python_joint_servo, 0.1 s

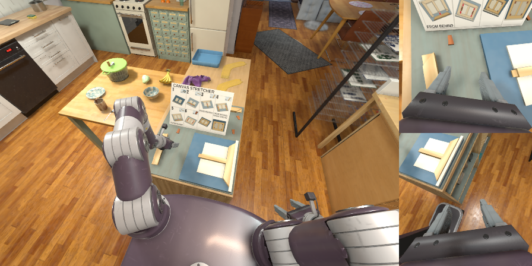R joints 70 22 44 129 101 35 -26, 235 -300 214, 50 28 -82, 50 -86 1, 66. L joints 28 57 31 88 127 34 6, 495 306 101, 56 -20 -80, -34 -94 0, 66. Torso joints 884. Base. Camera 13 17 930, 57 14 -81, 23 -97 0
right.servo_j([1.226, 0.383, 0.761, 2.251, 1.769, 0.614, -0.462])
right.gripper.move(0.066)
left.servo_j([0.485, 0.987, 0.537, 1.537, 2.223, 0.591, 0.111])
left.gripper.move(0.066)
torso.move(0.884)
base.move(0.000, 0.000, 0.000)

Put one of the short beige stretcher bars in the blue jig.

right.servo_j([1.225, 0.378, 0.755, 2.258, 1.764, 0.613, -0.456])
left.servo_j([0.522, 1.012, 0.527, 1.516, 2.354, 0.574, 0.096])
torso.move(0.882)
